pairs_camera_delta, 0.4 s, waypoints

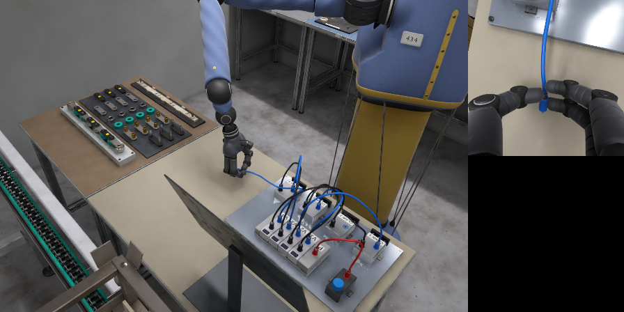R 34 65 1535, 24 81 54, -59 56 -58, 2, tips 0 -15 159, 15 8 160, -15 12 160. Base. Camera 1087, 2 -76 -65

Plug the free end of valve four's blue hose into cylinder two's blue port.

position x=+6 y=-15 z=-16 rotation rx=-8.2 ry=+7.2 rz=-14.5 grip=-2 thumb thumb_x=+0 thumb_y=+12 thumb_z=-7 index index_x=+0 index_y=-7 index_z=-5 middle middle_x=+0 middle_y=-10 middle_z=-4 | base forward=+0 left=+0 turn_left=+0.0
